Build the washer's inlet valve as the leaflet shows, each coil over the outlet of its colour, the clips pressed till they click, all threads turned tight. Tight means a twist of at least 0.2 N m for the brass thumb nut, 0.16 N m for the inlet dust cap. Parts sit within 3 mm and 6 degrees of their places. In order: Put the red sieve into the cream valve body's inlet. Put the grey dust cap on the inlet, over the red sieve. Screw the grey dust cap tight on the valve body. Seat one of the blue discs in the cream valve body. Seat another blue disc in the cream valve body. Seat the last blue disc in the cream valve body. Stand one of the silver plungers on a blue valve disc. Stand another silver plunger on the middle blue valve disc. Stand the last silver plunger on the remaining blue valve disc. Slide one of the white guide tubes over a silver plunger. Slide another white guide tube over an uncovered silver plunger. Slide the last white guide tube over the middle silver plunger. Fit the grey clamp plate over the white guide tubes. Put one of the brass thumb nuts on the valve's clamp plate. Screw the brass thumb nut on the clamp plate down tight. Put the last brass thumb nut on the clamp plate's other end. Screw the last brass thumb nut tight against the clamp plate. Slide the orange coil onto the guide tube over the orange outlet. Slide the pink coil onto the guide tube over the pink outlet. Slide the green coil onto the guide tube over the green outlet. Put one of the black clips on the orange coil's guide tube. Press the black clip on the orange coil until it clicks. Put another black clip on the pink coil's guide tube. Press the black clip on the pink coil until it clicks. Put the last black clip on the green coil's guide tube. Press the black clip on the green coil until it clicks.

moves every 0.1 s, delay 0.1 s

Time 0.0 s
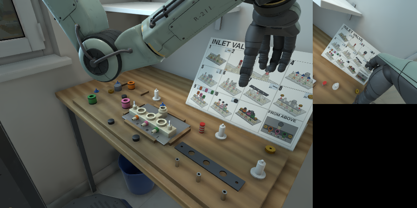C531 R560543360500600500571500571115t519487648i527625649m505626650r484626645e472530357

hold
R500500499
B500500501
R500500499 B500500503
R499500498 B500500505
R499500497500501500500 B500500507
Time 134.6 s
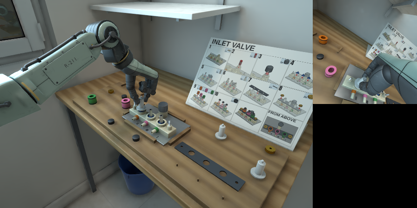C531 R485583400496600497583505555003t520541649i521573650m508554578r487551569e414541314

R500502500
R501501501
R502501501
hold
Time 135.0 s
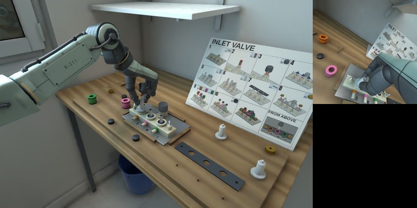C531 R485584400496600497583505555003t520541649i521573650m508554578r487551569e415541314

R500501500
hold
hold
hold
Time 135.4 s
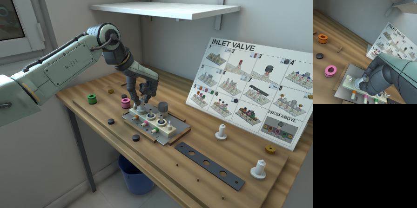C531 R485585400496600497583505555003t520541649i521573650m508554578r487551569e415541314

R500501500
hold
hold
Rt500503499i500497499
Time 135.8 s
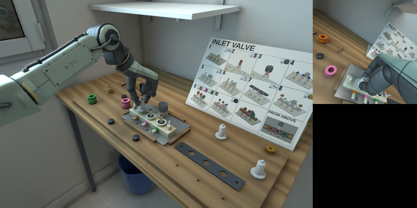C531 R485585400496600497583505555003t520541649i521573650m508554578r487551569e414541314

Rt500499500i500501500
R500500500
Ri500501500
Rt500499500i500501500
Rt500498500i500502500
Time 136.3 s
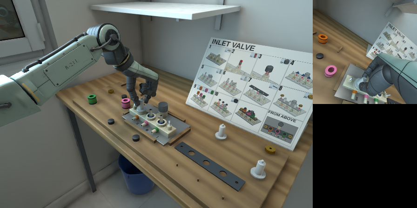C531 R485585400496600497583505555006t519539649i521575650m508554578r487551569e414541314

Rt500494500i499505500m500500501r500500501
Rt500493500i499505500m500499506r500499505
Rt500495500i499504500m500500505r500498507
Rm499501505r500499507
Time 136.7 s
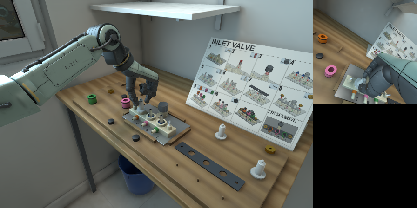C531 R485585400496600497583505555014t519533649i520580650m508553582r487550572e414541314

Rm499501504r500499505
R500498500m500500503r500500503
R500496500m500500502r500500502
R502491499m500500502
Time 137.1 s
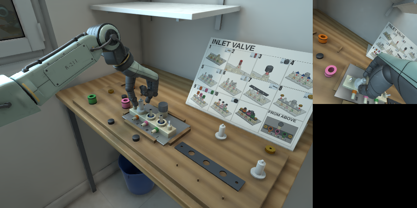C531 R485584400496600497583505555016t519532649i520581650m508553586r487549579e415541314

R507486497m500500502
R517485492
R530488486500500499500m500499502
R540493481501500499500
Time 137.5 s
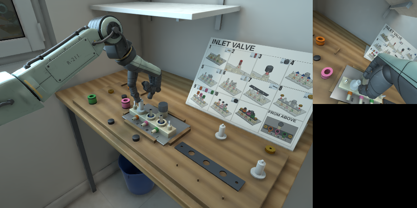C531 R491578398496600497583505555016t519532649i520581650m508553588r487549579e418541316

R546499478
R548502478
R547505477500500499500
R547505477500500498500
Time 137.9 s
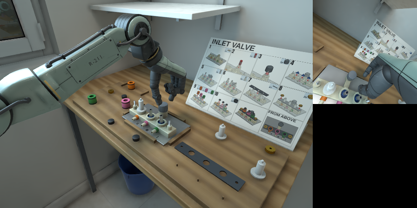C531 R512578389496600498583504556016t519532649i520581650m508552590r487549580e427539318

R547505477
R548505478501500498500
R548506478
R544506479
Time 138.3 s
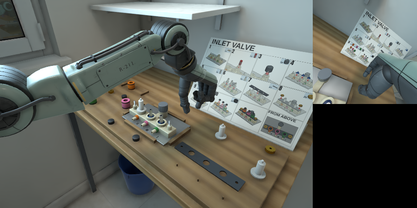C531 R537581379498600499583502556016t519532649i520581650m508552590r487549580e440535320

R537506482500501498500
R528506487
R519506491501500498500
R510505495
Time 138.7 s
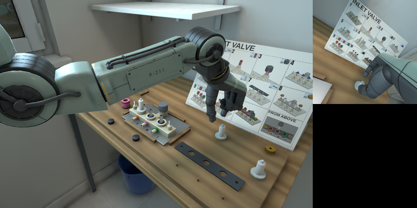C531 R550584373499600500583501556016t519532649i520581650m508552590r487549580e449531320

R504504498
hold
R500500500
R500500500
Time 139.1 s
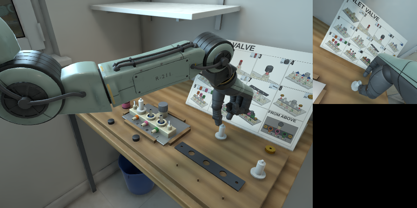C531 R552585372500600500583500556016t519532649i520581650m508552590r487549580e449531320

hold
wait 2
R500503500
R500508499
R500514499
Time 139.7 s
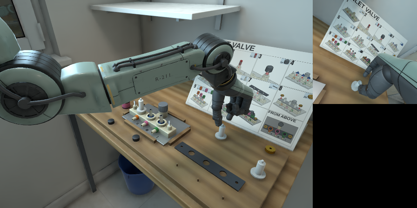C531 R552588372500600500583500556016t519532649i520581650m508552590r487549580e449531320

R500518500
R500515500
R500511500t500502500i500497500
Rt500505500i500494500
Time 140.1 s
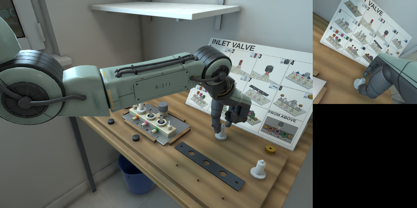C531 R552594372500600500583500556015t519532649i520581650m508552590r487549580e450531320

hold
R499500500t500504500i501494500
Rt500504500i501494500
Rt500504500i501494500
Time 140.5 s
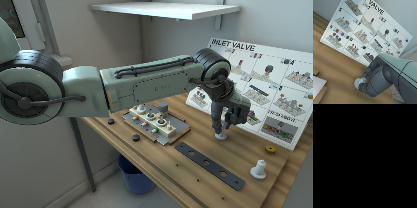C531 R552594372500600500583500556006t519537649i521573651m508552590r487549580e449531320

Rt500502500
Rt500503499i500495498m500500499r500500499
Rt501506498i501493497m500500496r500500496
Rt501507498
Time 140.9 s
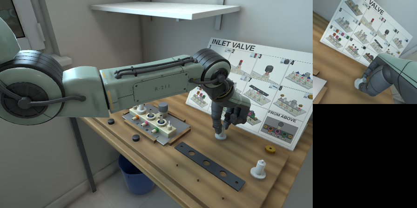C531 R552594372500600500583500556005t519538649i521571650m508552588r487549578e449531320

R500497500t501509498i501494499m500500496r500500496
R499492500t501508498m500500496r500500497
R497486501i501493498m500500496r500500497
R492481502m500500496r500501497
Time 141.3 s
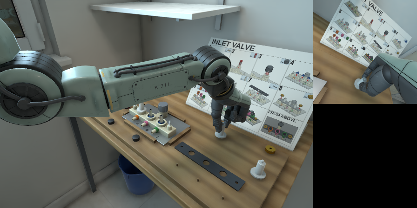C531 R551589372500600500583500555004t519539648i521571650m508553582r487549573e449532320

R481478504499500501500
R471476507m500500497r500501497
R465479509499500501500
R462483510
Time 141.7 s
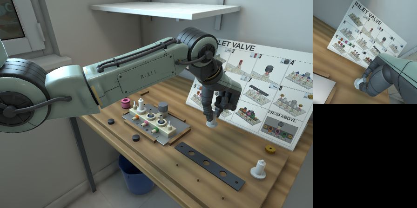C531 R540580374500600499583501555004t519539648i521571650m508553579r487550570e440535318

R461485510499500502500
R461487510
R460488510
R460488510499499502500
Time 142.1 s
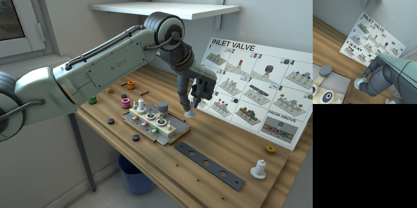C531 R519574378498600498583502555004t519539648i521571650m508553579r487550569e428539316

R462489510
R465491509500500502500
R473496507500500503500
R482499504
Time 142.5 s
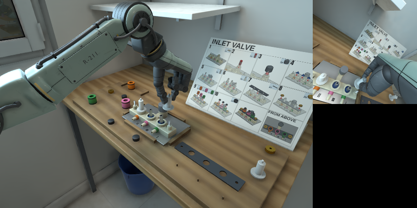C531 R506570381496600498583504555004t519539648i521571650m508553579r487550569e421541314

R490501503
R496502502499500501500
hold
hold
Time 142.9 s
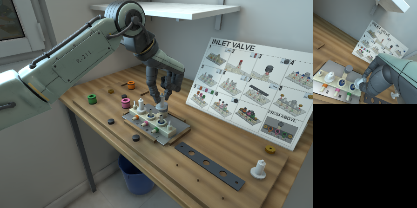C531 R504571382495600497583506555004t519539648i521571650m508553579r487550569e420541313

hold
hold
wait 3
R499506500
R499512499
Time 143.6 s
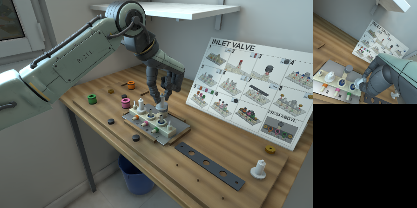C531 R504572382495600497583506555004t519539648i521571650m508553579r487550569e419541313

R499514499t503507498m500501499r500501500
R500512500
R500509500
R500507500
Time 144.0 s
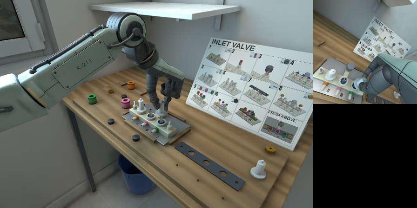C531 R504577382495600497583506555004t520539648i521571650m508554578r487551569e418541312

R500509500
R500511500
R500510500
R500508499t501507498
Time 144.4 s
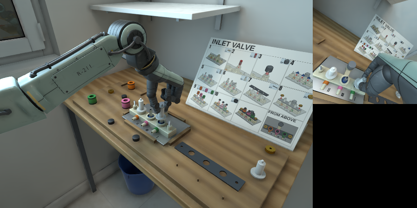C531 R504582382495600497583506555004t521539648i521571650m508554578r487551569e417541311

R499506499
R499504500
R500503500
R500502500
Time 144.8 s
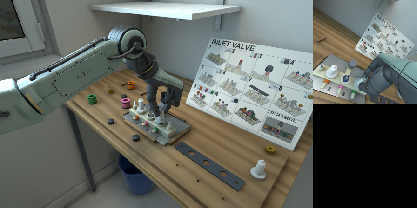C531 R504584381495600497583506555004t520538648i521571650m508554578r487551569e417541311

R501501501
R502501501
hold
R500501500
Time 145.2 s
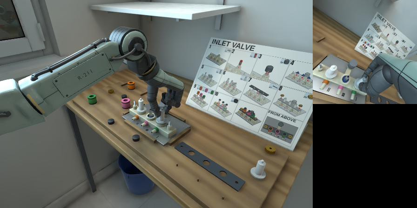C531 R504584382495600497583506555004t520538648i521571650m508554578r487551569e417541311

R499501500
Rt500507499
R500500500
hold
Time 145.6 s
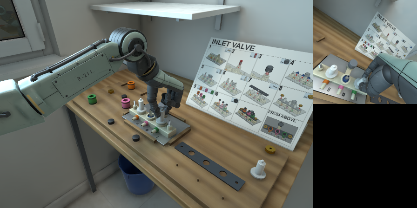C531 R504585382495600497583506555004t519538649i522571650m508554578r487551569e417541311

Rt501505499i501495499
Rt500502500i500498500
Rt500499500i500501500
hold
